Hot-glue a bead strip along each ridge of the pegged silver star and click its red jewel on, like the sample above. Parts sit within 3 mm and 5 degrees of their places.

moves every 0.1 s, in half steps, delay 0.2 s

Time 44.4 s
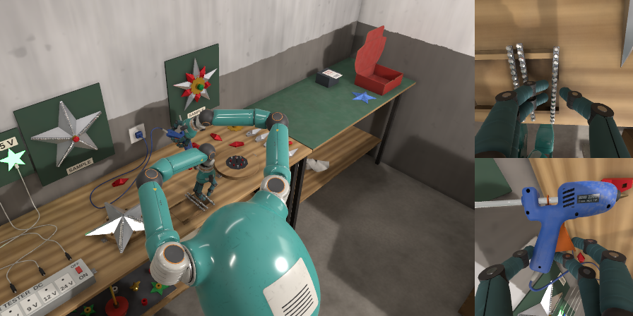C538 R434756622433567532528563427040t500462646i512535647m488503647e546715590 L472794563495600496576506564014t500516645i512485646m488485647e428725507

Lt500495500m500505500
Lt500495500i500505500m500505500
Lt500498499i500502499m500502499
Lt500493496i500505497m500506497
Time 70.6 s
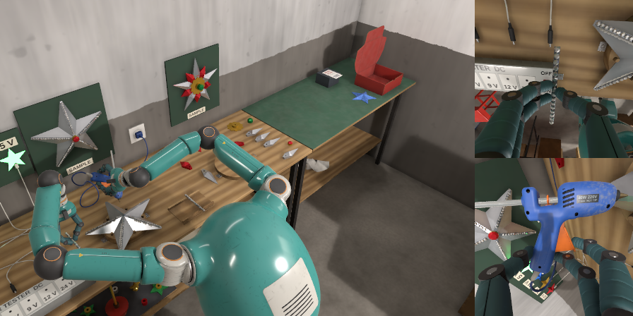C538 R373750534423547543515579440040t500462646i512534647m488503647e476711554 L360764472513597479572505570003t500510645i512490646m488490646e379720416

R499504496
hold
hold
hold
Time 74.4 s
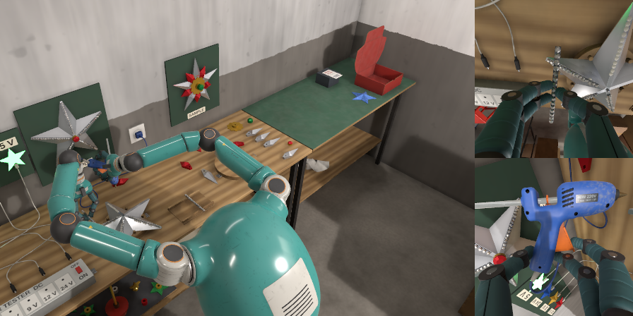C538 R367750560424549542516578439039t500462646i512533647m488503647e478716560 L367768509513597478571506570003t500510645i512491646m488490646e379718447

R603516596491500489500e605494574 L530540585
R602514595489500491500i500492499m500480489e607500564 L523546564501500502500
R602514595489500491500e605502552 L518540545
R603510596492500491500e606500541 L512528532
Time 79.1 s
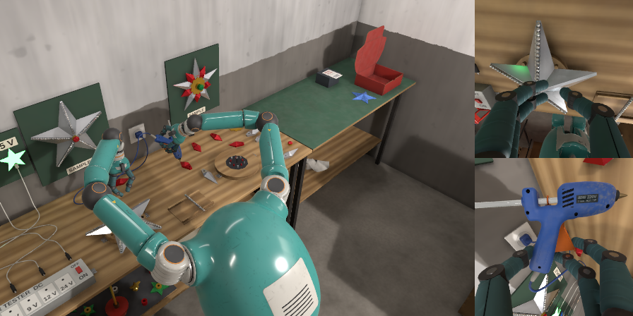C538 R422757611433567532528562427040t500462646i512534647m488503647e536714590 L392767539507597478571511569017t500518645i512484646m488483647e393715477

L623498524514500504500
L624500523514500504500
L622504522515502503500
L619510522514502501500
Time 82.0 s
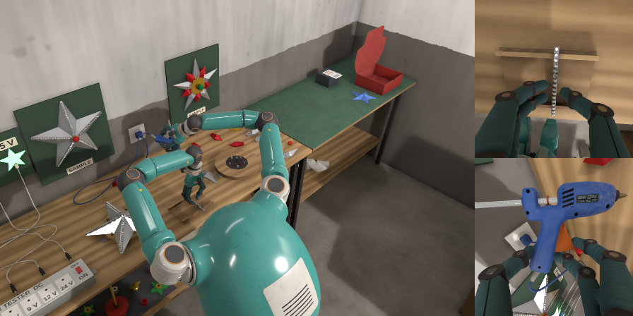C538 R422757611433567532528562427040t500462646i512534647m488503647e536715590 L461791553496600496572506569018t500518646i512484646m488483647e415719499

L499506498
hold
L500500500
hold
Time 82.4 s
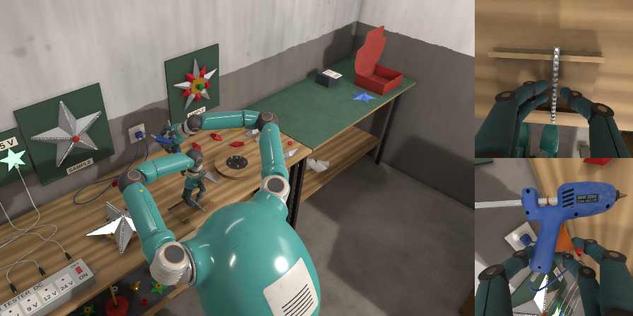C538 R422757611433567532528562427040t500462646i512534647m488503647e536715590 L461794553496600496572506569018t500518646i512484646m488483647e415721500

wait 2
Lt500494500i500504501m500505500
hold
Lt500494500i500505500m500505500
Lt500494500i500506500m500505500
Lt500494500i500506500m500505500
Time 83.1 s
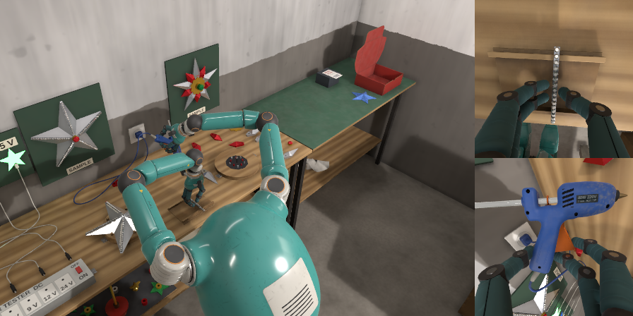C538 R422757611433567532528562427040t500462646i512534647m488503647e536715590 L461794553496600496572506569011t500514646i512486647m488486647e415721500

Lt500499500i500503500m500503500
Lt500494497i500504498m500504498
Lt500489494i500508496m500508496
Lt500484492i500511495m500511495
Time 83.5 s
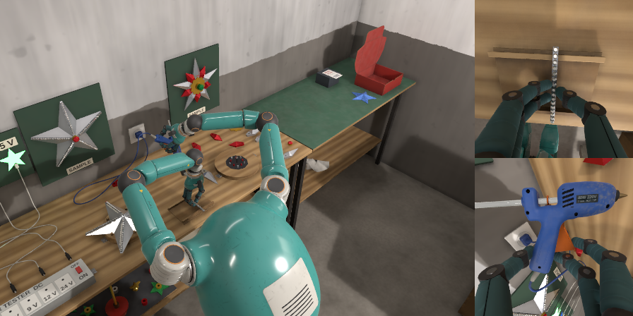C538 R422757611433567532528562427040t500462646i512534647m488503647e536715590 L461794553496600496572506569005t500511647i512489648m488489648e415721500

Lt500486493i500511495
L500496500t500486493i500512495m500511495
L500486500
L500464500
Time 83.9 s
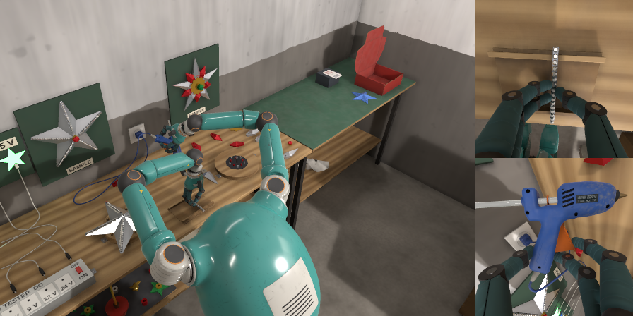C538 R422757611433567532528562427040t500462646i512534647m488503647e536715590 L461794553496600496572506569003t500510645i512490647m488490647e415721500

L502436499
L488418489500506500500
L465412472497514500500
L441420453494522500500
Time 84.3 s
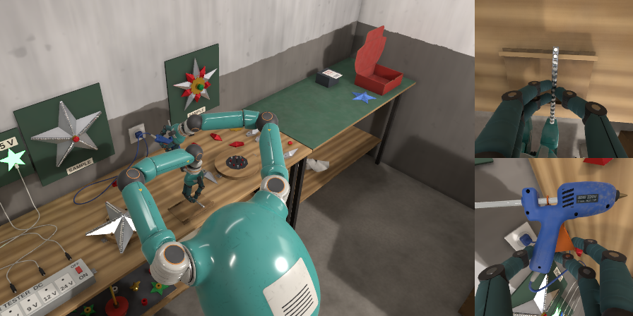C538 R422757611433567532528562427040t500462646i512534647m488503647e536715590 L461786552496600496572506569003t500510645i512490647m488490647e415717499

L423432440493528498500e443464436
R493496485501500502500 L408448429492532499500
R482492460504500502500 L400464422492536499500
R465484428507500505500 L396480418492536499500
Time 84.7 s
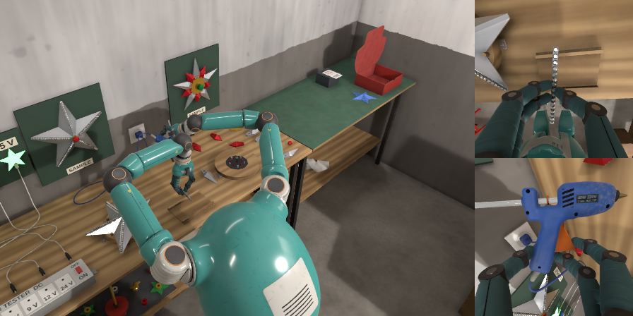C538 R422757611433567532528562427040t500462646i512534647m488503647e536715590 L449768543496600494582507557003t500510645i512490647m488490647e405708488

R448478399508500506500e449478486 L392492416490536501500
R441476382509500508500e429474479 L392500416490536501500
R439474379509500508500e424478475 L393502415492536499500
R440472380508500509500e415480468 L393502415490534498500
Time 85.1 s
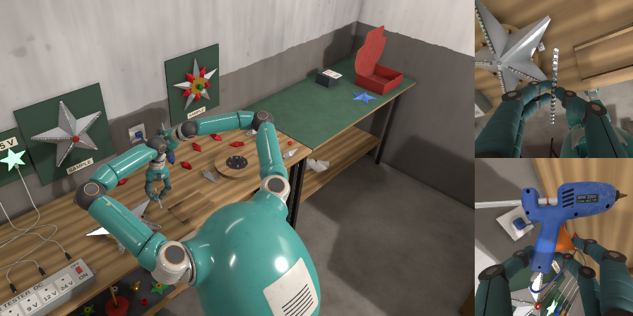C538 R415754597431564535526566430040t500462646i512534647m488503647e529712588 L426763525493599490594510532003t500510645i512490647m488490647e390709468

R439474379509500511500e410480459 L392502416489536499500
R439474379511500509500e406480449 L392502416490536501500
R440476380511500509500e406482439 L393502415492536499500
R444484385509500508500e412486433 L392502413492536499500
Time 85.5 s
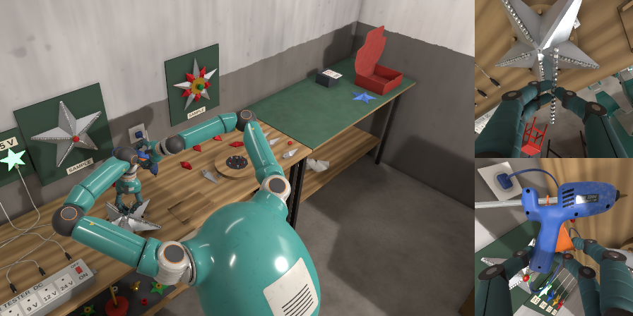C538 R401748570427556539521573435040t500462646i512534647m488503647e510707581 L402763507491599485599510505003t500510645i512490647m488490647e381712445

R449502397506500508500e420496434 L393502415492536499500
R456522414 L393502418492536499500
R467538434501498502500 L393502418493536501500
R478542453 L405502426493532501500
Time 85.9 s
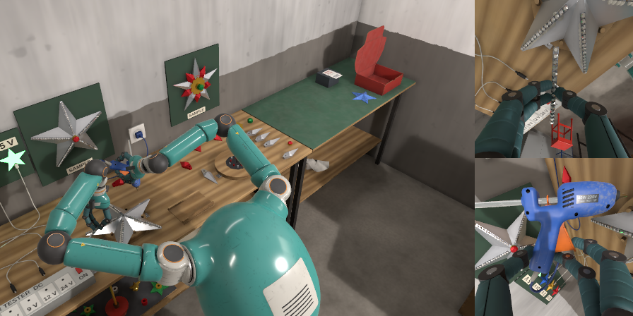C538 R389745545423548543516578440040t500462646i512534647m488503647e490705566 L378764487488598482597508478003t500510645i512490647m488490647e379716424

R484536466 L427500442493526501500
R492524481 L457500465496518501500
R496510493 L483500486
hold
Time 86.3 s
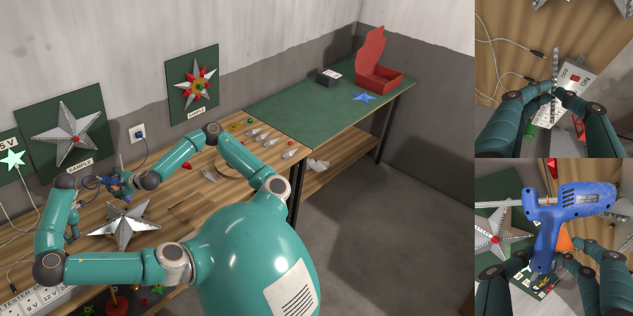C538 R383753533423547542515579440040t500462646i512534647m488503647e480709559 L357764471484597481589506456003t500510645i512490647m488490647e381719410

hold
hold
hold
hold
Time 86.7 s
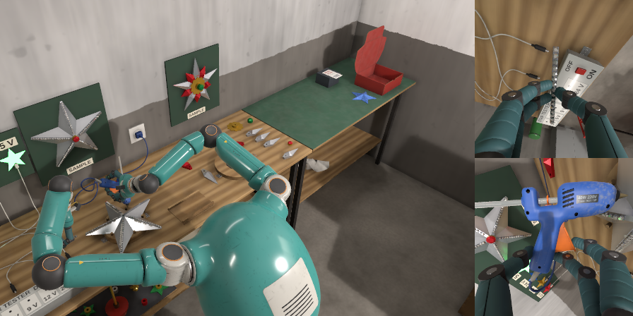C538 R382754532423547542515579440040t500462646i512534647m488503647e479710558 L355764470483597481588506452003t500510645i512490647m488490647e381719409

R502502496t500521496i500489498m500476486
R502506493501502502500t500533490i500479495m500468479
R502508496t500541485i500472492m500463473
R502506506502500499500t500542484i500474493m500463472
R511506522i500480494m500462471
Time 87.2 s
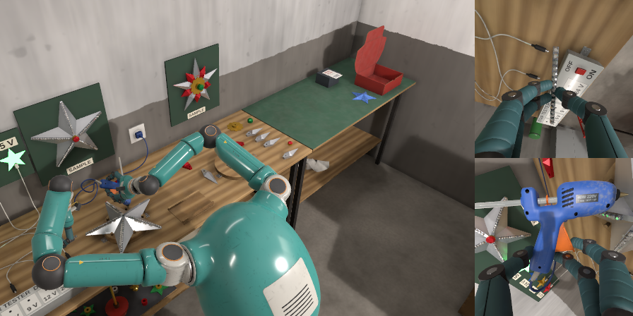C538 R382755531423547543514579440038t500463646i512531647m488503647e479710557 L355764470483597481588506452003t500510645i512490647m488490647e381719409

R520510536i500483496
R524512543
R525514545
R525512545e533502535
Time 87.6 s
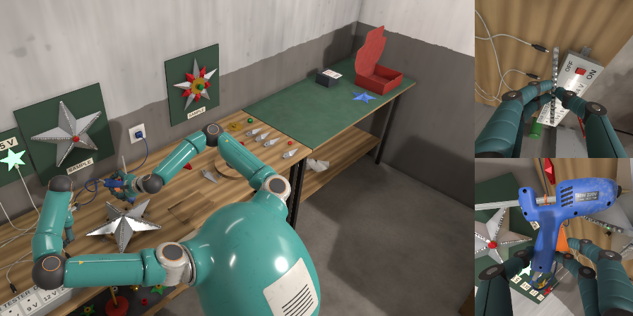C538 R385757537423547543515579441035t500464645i512527646m488504647e481711561 L355764470483597481588506452003t500510645i512490647m488490647e381719409

R525512545e532500531
R524512543e529502528
R522512539e530506529
R517510530e522504520
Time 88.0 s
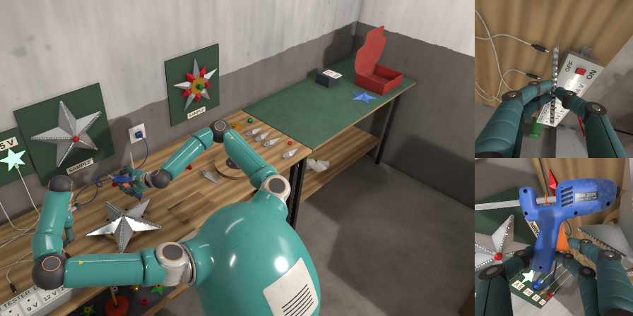C538 R390759546423547543515579441035t500464645i512527647m488504647e488712569 L355764470483597481588506452003t500510645i512490647m488490647e381719409

R511506519
R506500510
hold
R500500500
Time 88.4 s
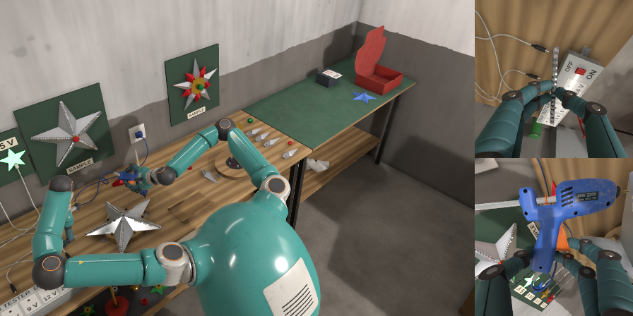C538 R394762552423547543515579441035t500464645i512527647m488504647e493713573 L355764470483597481588506452003t500510645i512490647m488490647e381719409

Lt500487494i500513494
Rt500539486i500484495m500464474
Rt500533490i500489497m500468478
R503496500t500528493i500494499m500471482
R505484506t500524495i500496499m500473484
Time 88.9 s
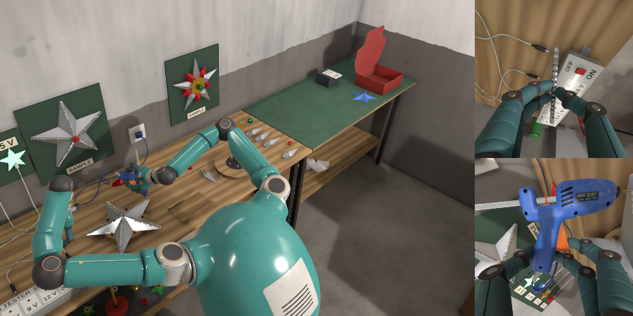C538 R394762553423547543515579441035t500464645i512527647m488504647e493713574 L355764470483597481588506452003t500510645i512490647m488490647e381719409

R506468510t500521496i500495499m500475485
R510450521497502500500t500520496m500476486
R516442531495506497500t500519497m500477487
R518460540482520491500t500518497i500492499m500478488
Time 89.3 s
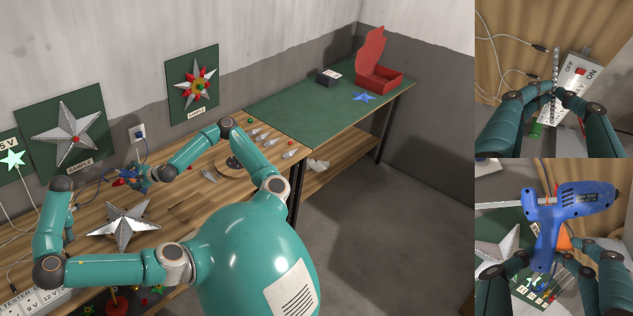C538 R395758554423547543515579441039t500463646i512533647m488503647e495711574 L355764470483597481588506452003t500510645i512490647m488490647e381719409

R517486538467536486500i500493499 L501500502
R517508541460546484500t500518497m500479489 L511502519e498494513
R518516545459548483500m500480489 L528504542e493490535
R520520548459546483500 L548504572
